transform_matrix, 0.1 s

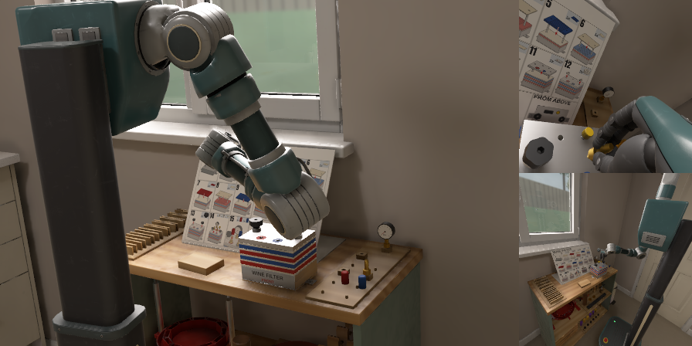R 424 -137 180, 14 -12 -98, 75 -64 18, 2, tips 15 38 124, 23 54 125, 6 57 127, -10 43 56, -22 41 51. Base. Camera -971 -699 701, 89 38 -27, 37 -93 -7
matrix: 0.650 0.746 0.142 0.424 0.760 -0.640 -0.118 -0.137 0.003 0.185 -0.983 0.180; gripper: 0.002; thumb: 0.015 0.038 0.124; index: 0.023 0.054 0.125; middle: 0.006 0.057 0.127; ring: -0.010 0.043 0.056; little: -0.022 0.041 0.051
base: 0.000 0.000 0.000

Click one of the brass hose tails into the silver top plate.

matrix: 0.649 0.747 0.140 0.412 0.760 -0.639 -0.116 -0.106 0.003 0.182 -0.983 0.161; gripper: 0.000; thumb: 0.016 0.048 0.120; index: 0.022 0.049 0.123; middle: 0.005 0.048 0.123; ring: -0.011 0.043 0.056; little: -0.021 0.041 0.051
